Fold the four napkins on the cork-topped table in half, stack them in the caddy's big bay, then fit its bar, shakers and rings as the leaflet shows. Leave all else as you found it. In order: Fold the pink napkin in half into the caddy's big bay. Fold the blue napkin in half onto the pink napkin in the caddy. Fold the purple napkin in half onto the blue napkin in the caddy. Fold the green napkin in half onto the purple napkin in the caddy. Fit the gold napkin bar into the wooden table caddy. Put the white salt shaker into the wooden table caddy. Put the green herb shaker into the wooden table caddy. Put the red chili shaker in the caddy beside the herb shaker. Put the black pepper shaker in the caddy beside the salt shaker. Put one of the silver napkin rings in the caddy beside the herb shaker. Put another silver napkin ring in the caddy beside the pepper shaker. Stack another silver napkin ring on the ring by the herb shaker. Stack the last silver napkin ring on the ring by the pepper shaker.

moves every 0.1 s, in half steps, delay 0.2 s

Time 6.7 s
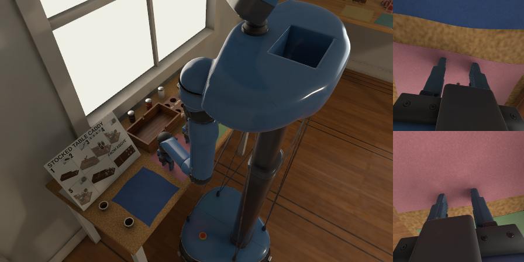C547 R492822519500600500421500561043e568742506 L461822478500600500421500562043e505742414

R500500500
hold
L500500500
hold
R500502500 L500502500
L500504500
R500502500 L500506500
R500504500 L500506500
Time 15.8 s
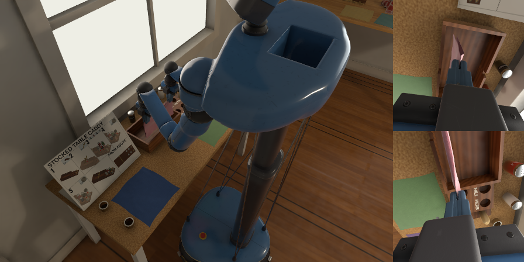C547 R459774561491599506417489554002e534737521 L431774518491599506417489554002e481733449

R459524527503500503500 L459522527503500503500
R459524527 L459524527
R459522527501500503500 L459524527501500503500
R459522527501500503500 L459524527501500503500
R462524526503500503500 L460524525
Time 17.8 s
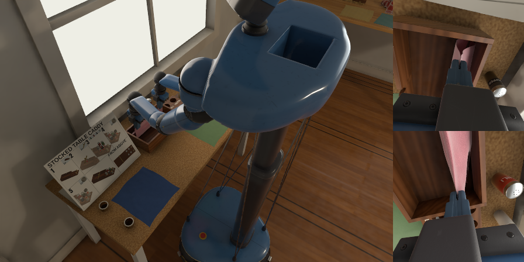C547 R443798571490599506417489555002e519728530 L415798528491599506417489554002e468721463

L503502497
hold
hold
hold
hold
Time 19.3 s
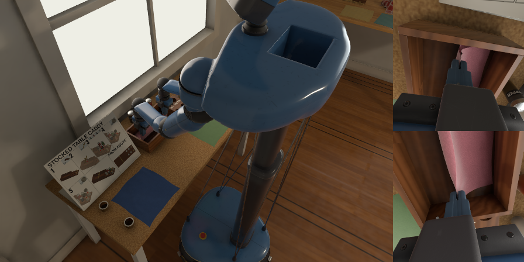C547 R451807567496600503416495554002e522731528 L423807524495600503416495555002e471724461

R514518491 L515520489
R514520491498500499500 L514518491499500497500
R514520491499500497500 L514518491
R514520491499500497500 L514520491
R514518491 L514520491499500497500
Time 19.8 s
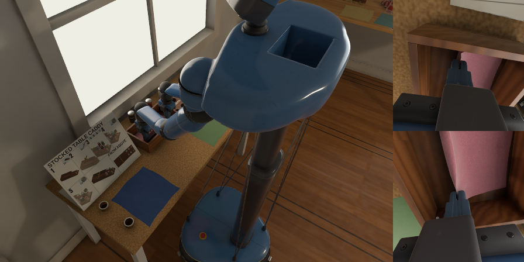C547 R455813564498600502416497555002e525732527 L427813521498600502416497555002e472726459

R514518491498500499500 L513520490
R513518490499500497500 L512518492498498499500
R512516492499500497500 L512516492
R509512495 L509510495499500497500
R506508496 L507510494
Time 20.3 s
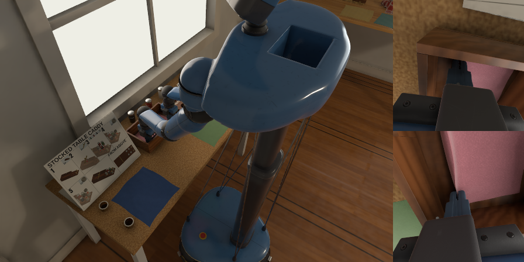C547 R459818561500600500416500555002e526733526 L431818519499600501416499554002e473727459

L503506499
hold
R500500500
hold
R500500500498500499515 L501500498500500500515
hold
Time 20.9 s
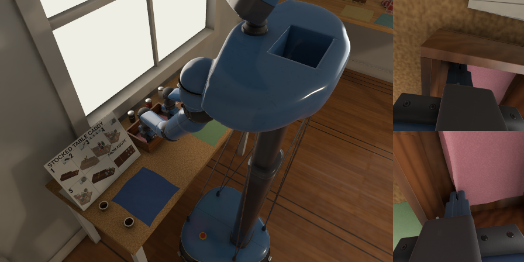C547 R460819561500600500416500555002e527734525 L432819518500600500416500554002e473727459

hold
hold
hold
hold
hold
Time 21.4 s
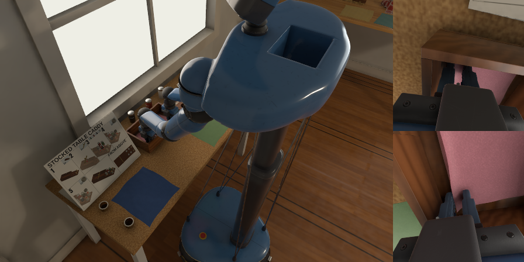C547 R460819561500600499416500555017e526733526 L432819518500600500416500554017e473727458

hold
R500498500
R501494498 L500494500
R503490499 L500488500
R503484499 L500482500
R503478499 L503478499499502502500
R501470498 L503472497
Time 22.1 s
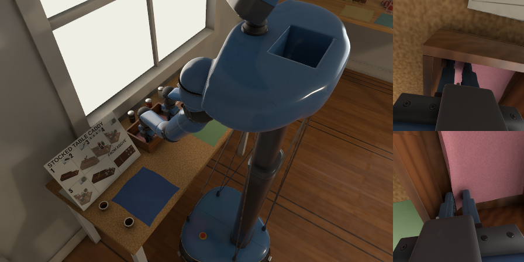C547 R460818561500600500416500555017e527734525 L432818518500600500416500554017e474727458

R500464500 L503464497
R500452500 L500450500
R500438500 L500440500
R500436500 L500438500
R500444500 L501444498
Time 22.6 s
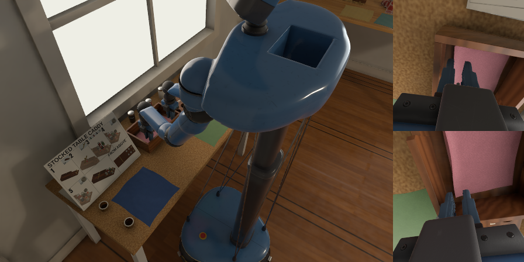C547 R460805561500600500416500555017e530735524 L432805518499600500417499555017e477731453

R500458500 L500456500
R500470500 L500470500
R500484500 L500484500
hold
hold
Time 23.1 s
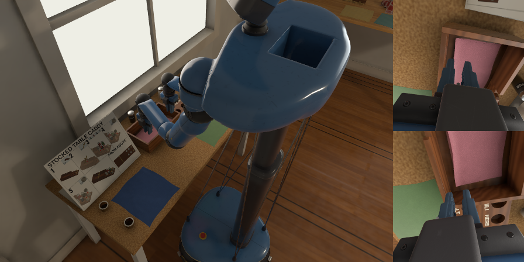C547 R460794561500600500416500555017e531736523 L432794518499600500417499555017e478732452

hold
R502500484500500500503 L502500484500500500503
R504502463500500500505 L504502463500500500505
R505502439 L505502439
R507500423500500500509 L507502423501500498509
R508502415 L506504414
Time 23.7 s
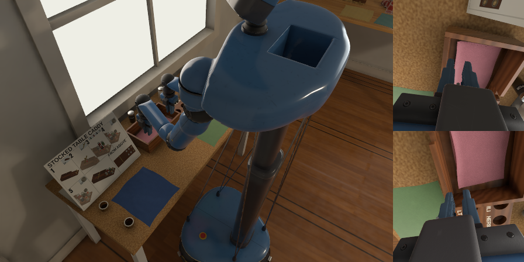C547 R461795557500600499416500555017e532737522 L432795514499600500417500555017e480733449

R507504412500500500503 L507504412498500499503
R503506411 L505506413
R501508412500500500503 L501510412500500500503
R496512414 L495512412
R491512415498500499500 L490514412
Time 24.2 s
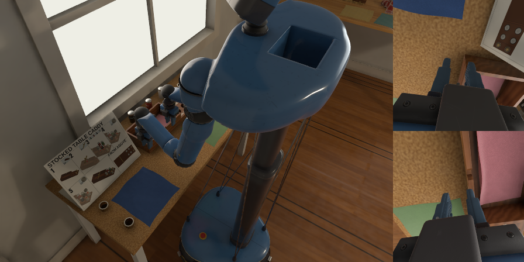C547 R462796533500600500416500555029e539740513 L434795491500600500417500555029e488740432

R489514414 L488514413
R486516412500500500504 L487516415498498499504
R483516413 L485518414
R482516415 L483518413
R482518415 L482516415
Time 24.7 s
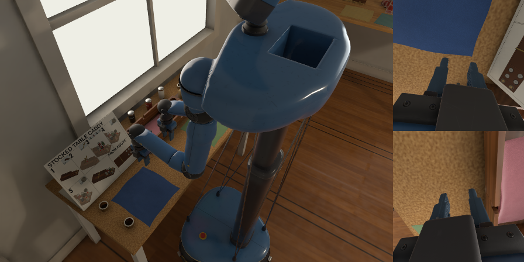C547 R460800509501600501416500555036e539740508 L432799466501600501416500555036e497742421

R484518416497500501504 L484518416499500502504
R482516415 L484518416
R482516415 L483518413
R484518416 L483518413
R484518416500498500504 L482520415498500499504
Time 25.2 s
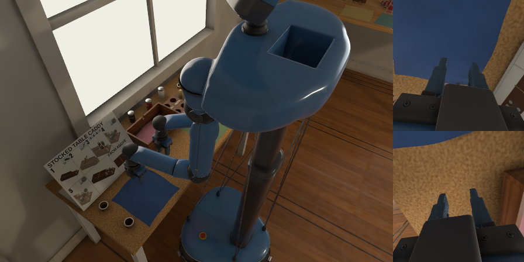C547 R455805485500600500416500555040e533738501 L427804442500600501416500554040e503743417

R485520420 L484522422
R485524429 L485524431
R490528451 L489530448
R493534469 L494536467
R498538484 L497538486
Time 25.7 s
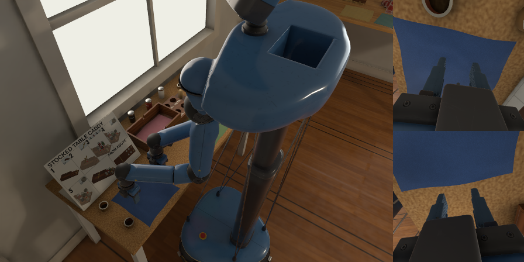C547 R451811463501600501416500554044e522732491 L423811420501600501416500554044e502742417

R500538496 L497538497
R499532502 L500532500
R499522502 L500522500
R502512501 L500510500
hold
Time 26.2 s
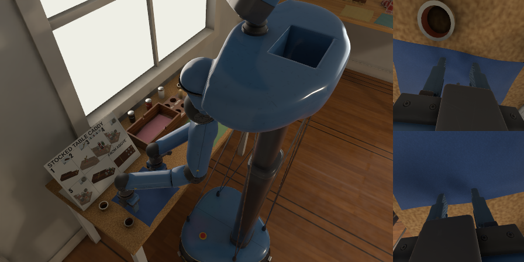C547 R450821458501600500416500554044e516728487 L422821415501600500416501554044e499742417

L502500501
hold
hold
R500502500 L500502500
L500504500
R500502500 L500506500
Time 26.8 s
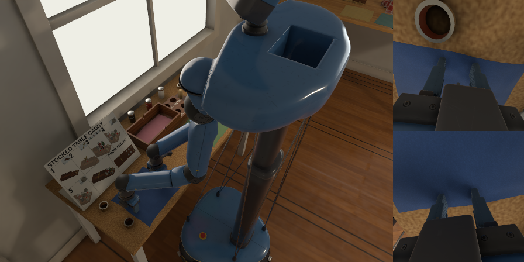C547 R450822458500600500416500554044e515727487 L422822415501600500416500554044e498742417

R500504500 L500506500
R500504500 L500504500
R500504500 L500504500
R500504500
R500504500
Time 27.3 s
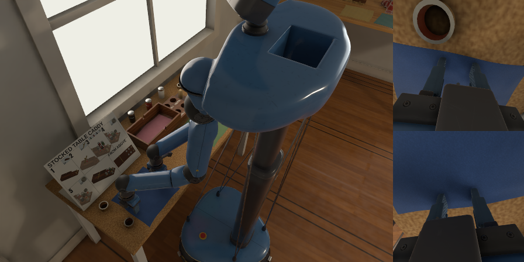C547 R450823458500600500416500554044e514726486 L422823415500600500416500554044e498742417

R500506500 L500506500500500500500
R500506500498500499493 L500506500500500500493
R500504500
R500504500500500500493 L500504500
hold
hold
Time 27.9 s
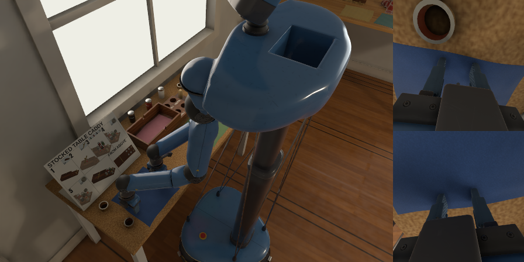C547 R450823458500600500416500554044e514726486 L422824415500600500416500554044e498742417

L500506500
R502504501500500500494 L500506500500500500494
hold
R502504501499500497493 L501504498501500498493
hold
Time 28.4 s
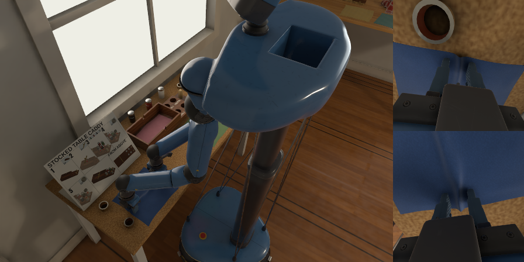C547 R450823458500600500416500554031e514726486 L422824415500600500416500554031e498742417

R502506501500500500500
R502506501 L500506500
R502504501500500500495 L500506500500500500494
hold
R500506500501500498493 L500504500500500500494
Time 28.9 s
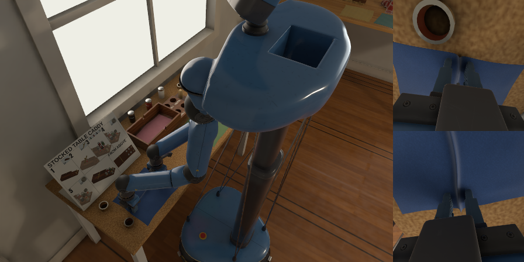C547 R450823458500600500416500554024e514726486 L422823415500600500416500554025e498742417

hold
R502504501500500500493 L500506500501500498493
R502504501498500499494 L502506501501500498493
R502504501498500499495 L503506499500500500495
R502504501500500500500
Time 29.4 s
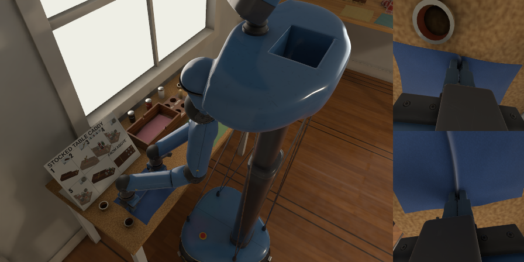C547 R450823458500600500416500554003e513726486 L422824415500600500416500554003e498742417

R502506501
hold
hold
hold
R501504503
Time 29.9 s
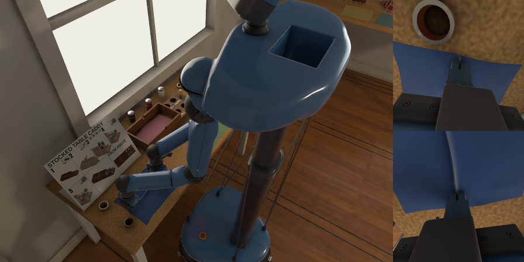C547 R450823458500600500416500554002e514726486 L422824415499600500416500554002e498742417

hold
R502506501
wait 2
R502496501 L502494501
R502484501 L502482501
R500466500 L500468500
R500454500 L501456498
R502450501 L500450500
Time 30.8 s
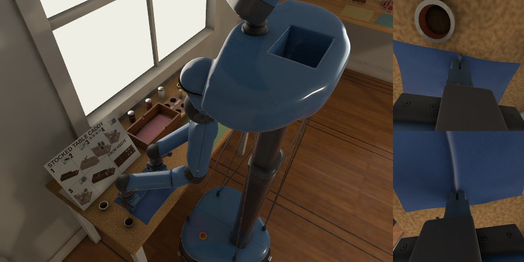C547 R450822458500600500416500554002e516728487 L422822415500600500416500554002e499743417

R502448501 L500448500
R502450501 L500448500
R499450502 L500448500
R499450502 L499450502501502498500
R501450507500502500500 L501452507
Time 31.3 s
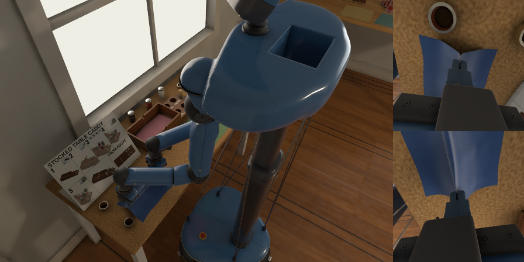C547 R450808458500600500416500554002e521731490 L422808415500600500416500554002e502742417

R508456518 L506456517
R514462529 L512460529
R518466542502500501500 L517464543
R520468553 L520468553
R523472561 L523472561
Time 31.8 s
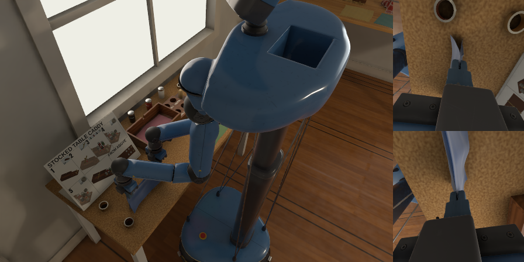C547 R451795462500600499416500555002e526734493 L423795419500600500417500555002e503743417

R525476566502500501500 L525474566502500501500
R526478571 L526478571
R527480571502500501500 L527482571502500501500
R527484571 L527484571503500503500
R527486571504500501500 L527484571
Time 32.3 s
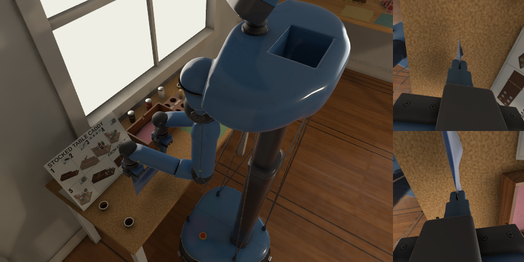C547 R458787481498600500416498555002e537739502 L430787438500600500417499555002e506742416

R527484571 L527484573
R527484571 L527484573502500501500
R527484571502500501500 L527484573
R527484571 L527484573502500501500
R527484573502500501500 L527484573
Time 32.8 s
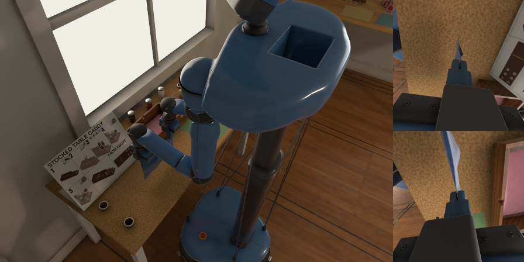C547 R465782499497600501416497555002e545741506 L437782456498600501417497555002e505742415

R527484571502500501500 L525484572504500501500
R527484571504500501500 L527484571
R527484571 L527484571
R527484571502500501500 L527484573502500501500
R526484571502500501500 L525484572
